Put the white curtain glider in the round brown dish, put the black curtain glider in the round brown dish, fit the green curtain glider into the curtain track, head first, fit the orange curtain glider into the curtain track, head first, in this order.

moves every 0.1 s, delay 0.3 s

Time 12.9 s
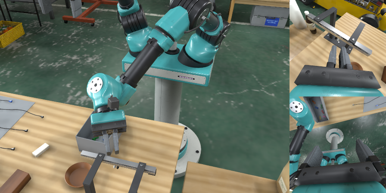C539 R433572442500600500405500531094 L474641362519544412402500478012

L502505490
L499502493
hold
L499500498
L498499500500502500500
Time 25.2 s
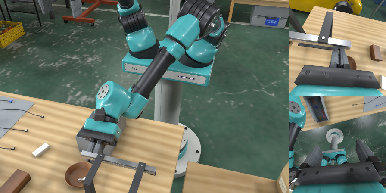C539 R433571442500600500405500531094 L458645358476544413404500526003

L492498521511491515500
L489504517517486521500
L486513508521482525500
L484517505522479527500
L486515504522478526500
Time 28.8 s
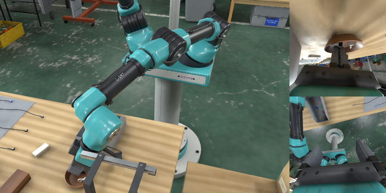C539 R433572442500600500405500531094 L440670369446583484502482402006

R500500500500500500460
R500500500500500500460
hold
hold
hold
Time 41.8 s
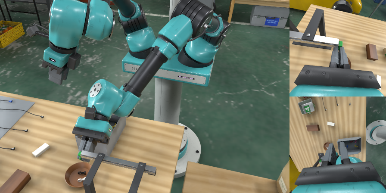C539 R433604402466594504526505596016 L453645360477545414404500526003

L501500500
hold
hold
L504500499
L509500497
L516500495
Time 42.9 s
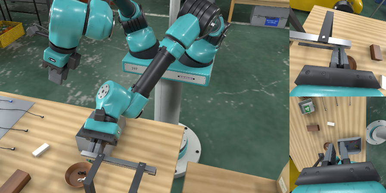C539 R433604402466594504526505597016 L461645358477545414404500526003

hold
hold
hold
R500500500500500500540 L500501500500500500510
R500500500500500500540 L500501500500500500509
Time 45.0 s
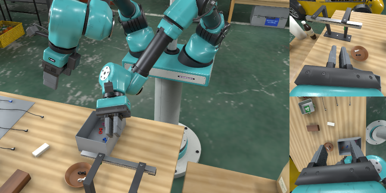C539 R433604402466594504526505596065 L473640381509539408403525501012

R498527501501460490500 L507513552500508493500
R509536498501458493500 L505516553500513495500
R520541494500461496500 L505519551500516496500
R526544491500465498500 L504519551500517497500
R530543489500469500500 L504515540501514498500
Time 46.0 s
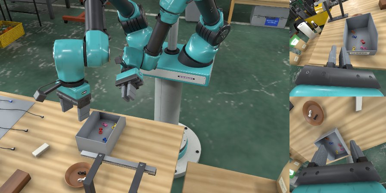C539 R443638399494599488416502554065 L480650433498531405415549518012

R503503499
R500500499500500500500
R500499500
hold
hold
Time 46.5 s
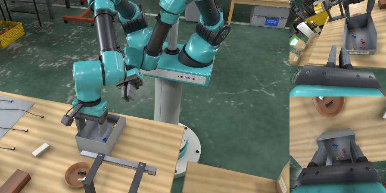C539 R453651395496599486404500528065 L480650433498531405415549518012

R501517499
R502534497500501500500
R503542496
R503538496
R502528498
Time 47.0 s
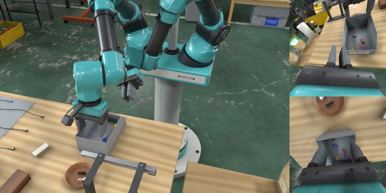C539 R453653395496599486404500528065 L480650433498531405415549518012

R502517499
R501508499
hold
hold
hold
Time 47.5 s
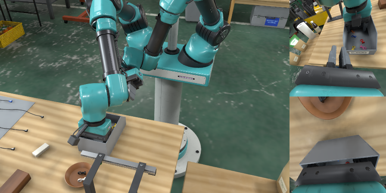C539 R454670393496599486404500529065 L480650433498531405415549518012

R500500500500500500460
R500500500500500500460
R500500500500500500460
R500500500500500500460
R500500500500500500460
R500500500500500500467
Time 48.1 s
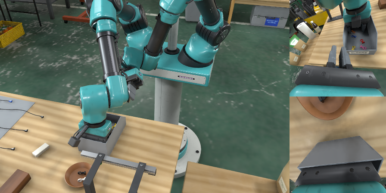C539 R454671393496599486404500529051 L480650433498531405415549518012

hold
hold
hold
hold
hold
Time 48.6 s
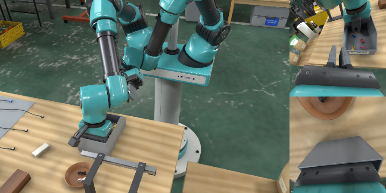C539 R454671393496599486404500529013 L480650433498531405415549518012

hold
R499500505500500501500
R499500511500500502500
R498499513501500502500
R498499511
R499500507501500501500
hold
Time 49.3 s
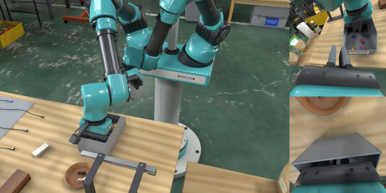C539 R454671396494599486404498529013 L480650433498531405415549518012

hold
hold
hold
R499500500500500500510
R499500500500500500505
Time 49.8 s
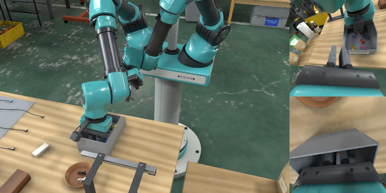C539 R454671398493599487404497529013 L480650433498531405415549518012

R500500500
hold
R500500499
R499499496
R497499492
R496499489
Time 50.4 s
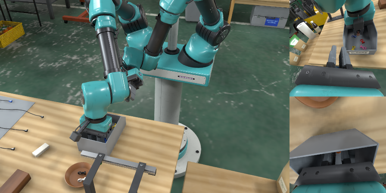C539 R454671398493599487404497529018 L480650433498531405415549518012

R497500490
R499500494
hold
hold
hold
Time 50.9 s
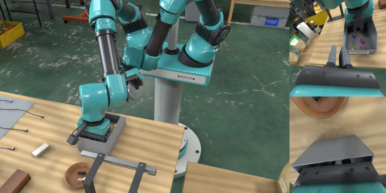C539 R452670394493599487404497529018 L480650433498531405415549518012

R500500500499500500482
hold
hold
hold
hold
hold
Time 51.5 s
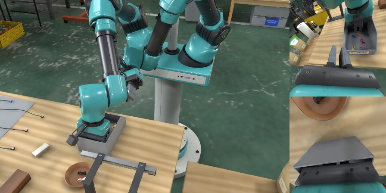C539 R452670394493599486404497529012 L480650433498531405415549518012

R498488501
R497474503
R496460504
R495456504501503500500 L500499498499499498500
R496456503499515501500 L500494487496493491500
R497465502498528503500 L499488475493487484500
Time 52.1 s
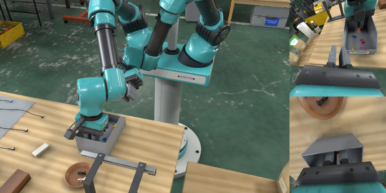C539 R451663395493599486404497529011 L480650433498531405415549518012

R498470501496537504500 L496485470492485480500
R499477501494540504500 L492484469492486479500
R498479501493541504500 L483483469493489479500
R499479500491540504500 L475483470494494479500
R499478500490540505500 L468484472494500480500
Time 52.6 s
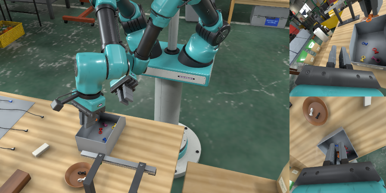C539 R450643396483598487427496568011 L479645422521519404428569498012

R499479500489540505500 L465485474495503482500
R499480500487539505500 L470486472496504486500
R499481500487535504500 L478488470497504490500
R500488500491523503500 L488493479
R500496500497509501500 L495498492499501498500
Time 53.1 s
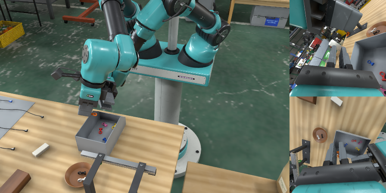C539 R449631396466593489494510599011 L464636407530500405457589487012

R500499500
hold
R500500500
hold
L500500499
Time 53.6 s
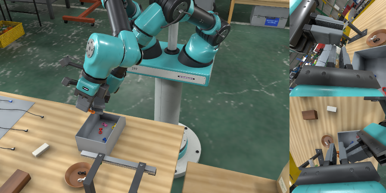C539 R449627397460591490521520596011 L459634399527496404463592485012

L502499493
L503499487499501500500
L502498488
L501498491
L501499495
hold
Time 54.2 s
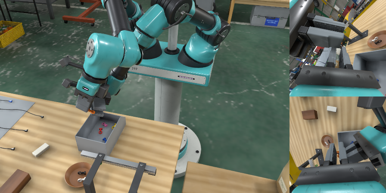C539 R449627397460591490520520596011 L460633396526495404463592485012

hold
L500500500500500500488
hold
hold
hold
hold
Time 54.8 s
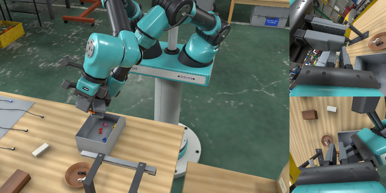C539 R449627397460591490520520596011 L461633394526495404463592485009

hold
R500500500500500500510
R500500500500500500505
hold
hold
R499493501
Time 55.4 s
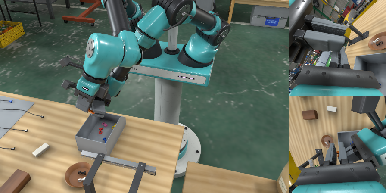C539 R449627397460591489520520596015 L461633394526495404463592485003

R498480504
R494468506
R490462508
R484462510
R479463512
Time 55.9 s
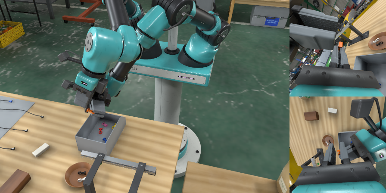C539 R448621398460591489520520596016 L461633394526495404463592485003

R474469515 L500503501502500508500
R470476518 L502508503505499522500
R474485515 L501512501508500532500
R486493508 L499513494509501534500
L495512483510503532500
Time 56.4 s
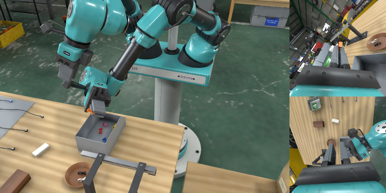C539 R437602404460591489520520596016 L461634394527499404455588487003

L491510471510506530500
L488510462510509528500
L486509458510511526500
L485508456511511524500
L485507455512511523500
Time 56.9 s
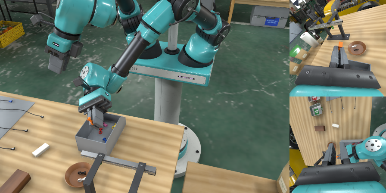C539 R432600407460591490520520596016 L458640386513529405412548502003

L490506460511510520500
L499504469508507514500
L503502482505504508500
L503501491
hold
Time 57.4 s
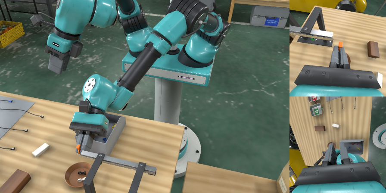C539 R432600407460591489520520596016 L452644363481546413403505524003

hold
hold
L502500499
L503501499
L503501499
L503500499
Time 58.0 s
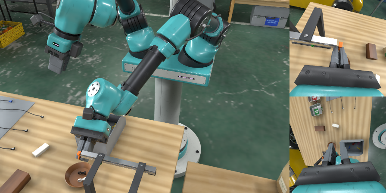C539 R432600407460591490520520596016 L452645360477548415403500526003

L504500499
L504500499
hold
hold
hold
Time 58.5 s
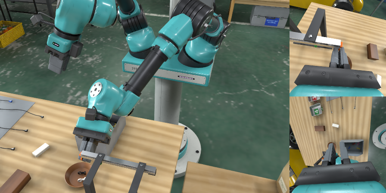C539 R432600407460591490520520596016 L454645359477548415403500526003

L504500499
L510500497
L517500495
L520500495
L514500496
L504501499
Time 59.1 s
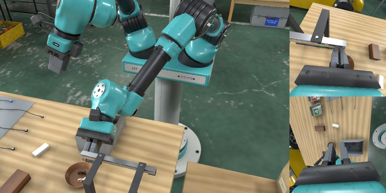C539 R432600407460591490520520596016 L458645358477548415403500526003

L500501500
hold
R500500500
hold
L500501500500500500510
L500501500500500500509
hold
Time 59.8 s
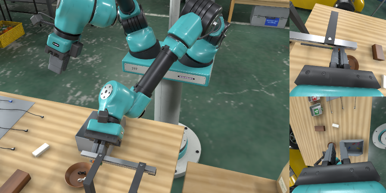C539 R432600407460591490520520596016 L462645357477548415403500526003

hold
L500499502
L502494510
L505490517
L504492513
hold
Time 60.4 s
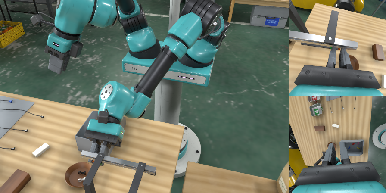C539 R432600407460591490520520596016 L462645357477548415403500526012

hold
hold
R491496518500500500540 L518490513501495500540
R483492534500500500540 L536480526501489500540
R486491529500500500540 L543474533500486500540
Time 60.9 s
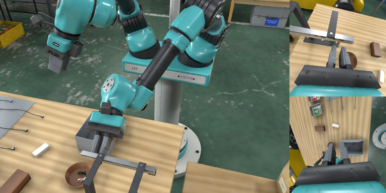C539 R432600407460591490520520596016 L464642362477548415403500526012

R494499510500500500540 L541481529500486500540
R500500501500500500532 L526487519500491500536
R500500500 L510495507
hold
hold
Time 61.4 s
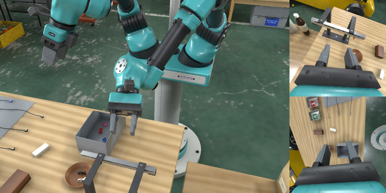C539 R427597417460591489520520596052 L482633375493548412400500507048

R500500500 L500500500
hold
hold
hold
hold
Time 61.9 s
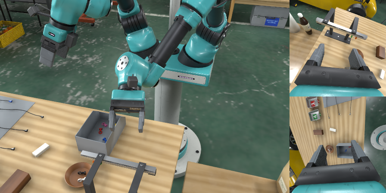C539 R427597417460591489520520596070 L482632376495548412400500506070

hold
hold
hold
hold
hold
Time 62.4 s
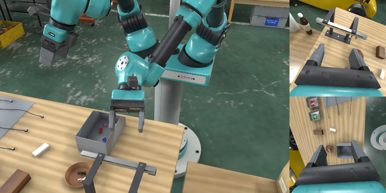C539 R427597417460591489520520596070 L483632376495548412400500506070

done
